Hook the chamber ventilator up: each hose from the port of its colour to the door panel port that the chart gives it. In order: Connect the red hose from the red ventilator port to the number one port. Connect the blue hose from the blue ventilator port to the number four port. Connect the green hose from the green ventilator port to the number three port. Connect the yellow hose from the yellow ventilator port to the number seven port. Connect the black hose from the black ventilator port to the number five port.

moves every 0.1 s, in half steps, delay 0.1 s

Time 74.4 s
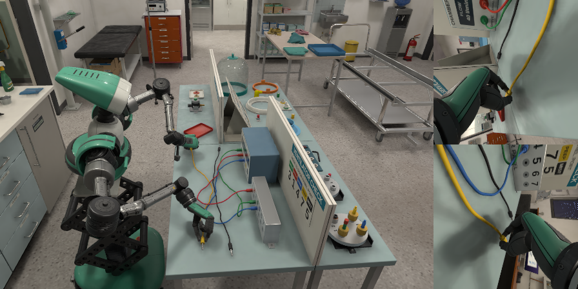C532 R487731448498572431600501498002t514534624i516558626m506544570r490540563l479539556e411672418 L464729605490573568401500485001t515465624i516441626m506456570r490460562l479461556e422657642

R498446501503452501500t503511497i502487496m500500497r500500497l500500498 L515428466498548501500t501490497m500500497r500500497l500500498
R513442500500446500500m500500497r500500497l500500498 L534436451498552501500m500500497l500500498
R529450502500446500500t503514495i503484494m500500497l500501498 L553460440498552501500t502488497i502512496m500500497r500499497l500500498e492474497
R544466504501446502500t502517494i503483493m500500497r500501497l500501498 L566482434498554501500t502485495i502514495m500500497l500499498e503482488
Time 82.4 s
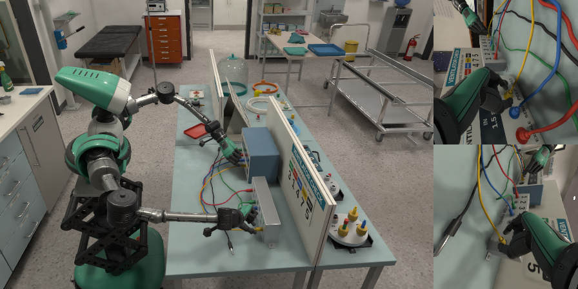C532 R536721452567575499501501600013t516527624i515566625m506544567r490541560l478540554e425670425 L526719559568573509488499599012t515471624i515433625m506456567r490458559l478460554e431657628

R487490500500520500500r500498503l500499504 L482484517500480500500m500500505l500501504e486418465
R489488501500520500500m500500505r500498503l500499504 L479486516499482503500i500501500m500500505r500500504l501501504e483446484
R489488501500520500500r500499503l500500502 L478488515499480503500e488494521
R483486501498528501500r500500502 L474488525501472502500m500500502r500500502e485524553
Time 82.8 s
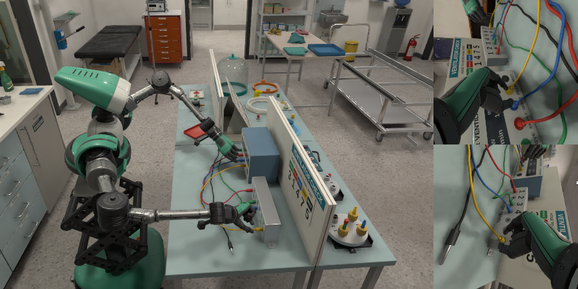C532 R533719452566575489516500599012t515527624i515566625m506543573r490539563l478539559e419670422 L522716562565573518475499597012t515472625i515434625m507457573r490460565l479461559e428640623

R472484498498542501500 L469486548500460500500e481534564
R465480496499552498500r500501502 L465486563499452498500
R461486492499556498500m500500501 L465494567501448497500
R463488491499556498500 L468494568502446499500
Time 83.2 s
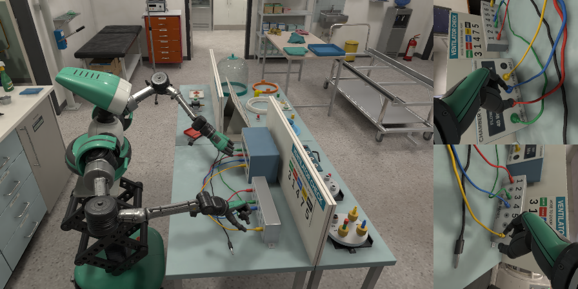C532 R527716451560574470544501590012t515527624i515566625m506543574r490540565l479539559e411672418 L515714573558573536448500585012t515472625i515434625m507457574r490460566l479461560e424646634

R464498488499558498500 L468504568502446499500
R465502486499558498500 L471508571502448499500e493496508
R465506486497558499500 L474510572503448501500
R469512486498556501500 L475512574501448502500
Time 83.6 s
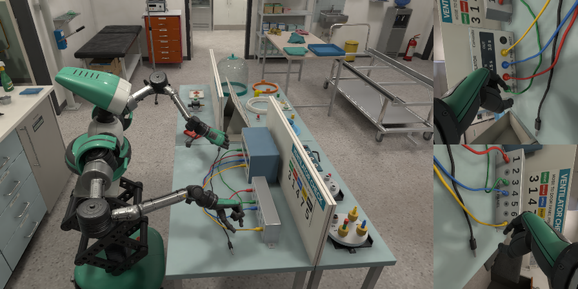C532 R519716448544573448576501565012t515527624i515566625m507543574r490540566l479539559e405673417 L508714588541573555420500560012t515472625i515434625m507457574r490460566l479461560e421647639

R473522486500556500500 L477522573501446502500
R483526488499554498500 L486528569503448501500
R494530492497552499500 L494532558503452501500e518512483
R503528496497544499500 L498530543503460501500e521510479
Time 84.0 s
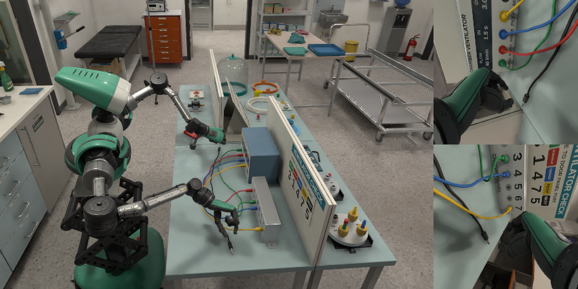C532 R513720444521573435595500531012t515527624i515566625m507543574r490540566l479539559e410672418 L503719603518573566404500526012t515472625i515434625m507457574r490460566l479461560e421648640

R504520498500532500500 L500522529503470501500
R502510499500518500500 L499510516500484500500
L498504505500494500500
hold
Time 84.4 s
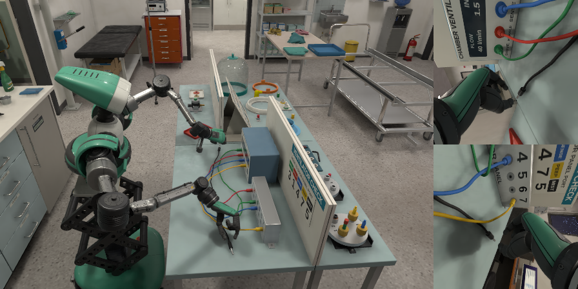C532 R513724444508573432599500512012t515527624i515566625m507543574r490540566l479539559e419670422 L503723609506573569400500509012t515472625i515434625m507457574r490460566l479461560e425650636

hold
hold
hold
R498516501500490500500 L501518502t500501500
R498534501500482500500 L503534501500502500500
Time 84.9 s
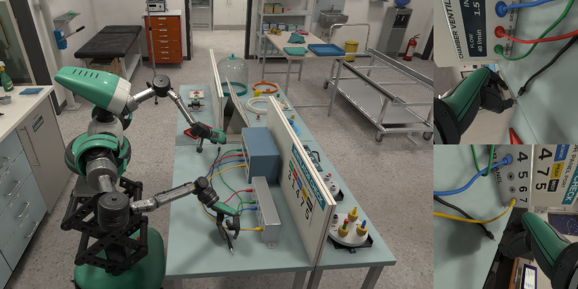C532 R513724444509572432599500513012t515527624i515566625m507543574r490540566l479539559e419670422 L503723609506572569400500508012t515472625i515434625m507457574r490460566l479461560e425651636

R500542500500484500500 L502542499
R500536500500490500500 L501536497500502500500
R501528502 L500528500
R498522501 L498520501e503502496
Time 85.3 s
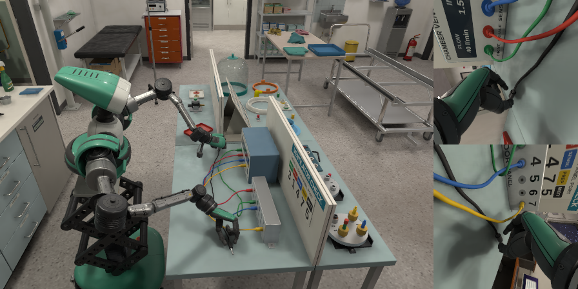C532 R513732444515572433597501522012t515527624i515566625m507543574r490540566l479539559e417672421 L503731609506572569400499510013t515473625i515434625m507457574r490460566l479461560e426655635

L498510501
R499504498
hold
L500500500
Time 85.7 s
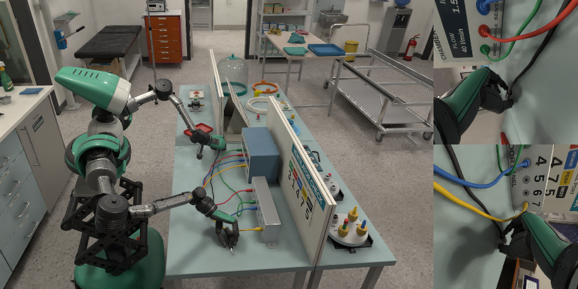C532 R513734444515572433597500522012t515527624i515566625m507543574r490540566l479539559e417672421 L503733609506572569400500510013t515473625i515434625m507457574r490460566l479461560e427655635

hold
Ri499501500 Li500499500
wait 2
R500502500 L500502500
R500504500t501499501 L500504500
hold
Rt501502500i501497500
Rt502507498i502492498m500500498r500500498l500500498
Rt502508498i502491498m500500497r500500497l501500497
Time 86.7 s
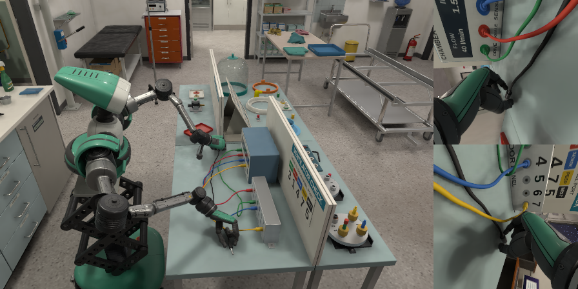C532 R513734444515572433597500522013t514528624i515567625m507543574r490540566l479539559e418672421 L503733609507572569400500510013t514473625i515433625m507457574r490460566l479461560e427655635

Rt501507498i501492498m500500497 Lt501496499i500502500
R500504500t501511497i501489497m500500497r500500497l501500498 Lt501494500i501504500
R499504503t502518493i503482493m500500497r500500497l500500498 L501504497
Ri503482493m500500497l500500498 Li501505500
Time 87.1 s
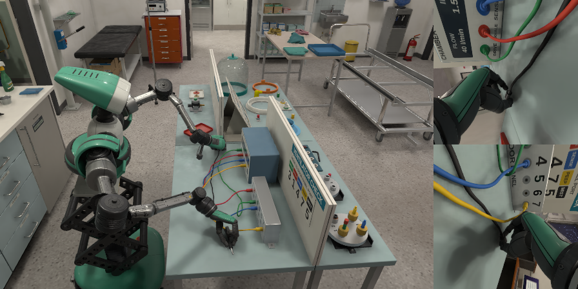C532 R513735444515572433597500522002t515535623i516560624m507543571r490540563l479539556e418672421 L503733609507572569400500510009t515470624i515434625m507457574r490460566l479461560e427655635

R498502501t502518494i503482493m500500497r500500497l500500498 L499504498t501495500i501506500
Rm500500497r500500497l500501498 Lt501495500
Ri503481493m500500497l500501498 Lt500495500i501507500
Rt503518493m500500497r500501497l500501498 L498504501t500495500i501508500
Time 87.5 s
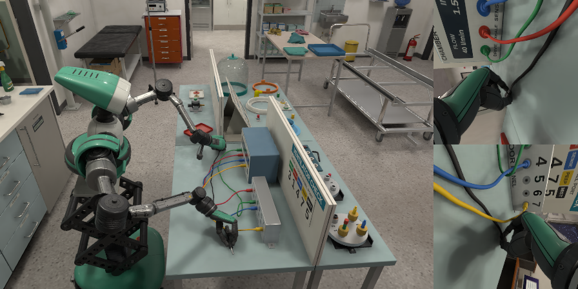C532 R513734444515572433597500522001t515536623i516560624m507543567r491540560l479540554e418672421 L504733608507572569400500510004t515466625i515436626m507457574r490460566l479461560e427655634

R500500500 L498502501t500498499i501505499
R497492499t503519493i504480492m500501498l500501498 L496494502t501490496i502513495m500500498r500500499l500499499
R496482500500496500500r499501499 L496482500498502501500t502481492i504521491m500500497r500500497l500500497
R496472502500486500500t502513496i503486495m500501498l500501499 L496466495500512500500t503478491i504522491l501500497
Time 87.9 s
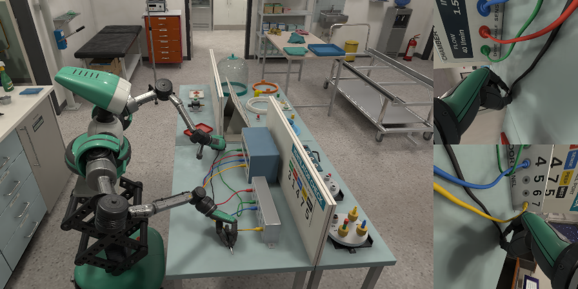C532 R513734444515572433597500522001t515536623i517560624m507544564r491541557l478541551e417672421 L503732608507572569400500510002t515465625i515440626m507456573r490460566l479461559e427655635

R495468504500474500500t501507498i499492498r499501499 L498454486500526500500t502485495i502513495m500500497r500500497l501500497
R495454504502460499500m500501499r500502499 L501434464498540501500t501488496i501511496m500500497r500500497l501499497
R497440508503448501500t501509497i500491497 L506422442498550501500t502487496i502512496m500500497e467456520
R502440519501442502500t502511497i502488496 L511436415498556501500m500500497r500500497l500500498e483462501
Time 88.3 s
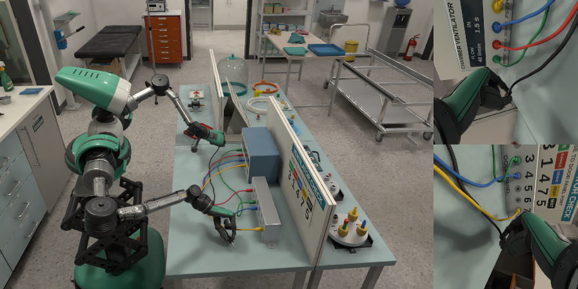C532 R513727445527573437592500539002t515535623i516560625m507545562r490542556l478542551e410672418 L503723605518573566404500527001t515464624i515440626m507456570r490460562l479461556e422650639

R509450533501440502500t502514496i503485495 L515466396499558503500t502485495i503515495m500500497r500500497l500500498
R516466548503440501500t502516495i503484494 L519486385498556501500t502482494i503518494m500500497l500500498
R519482555503442501500t502519493i503482493 L521500384498556501500t503480492i503520492m500500497r500499497l500499498e523504469
R522494560500442500500t502521491i502480491 L522502386498556501500t503478491i503522491m500500497e524504467
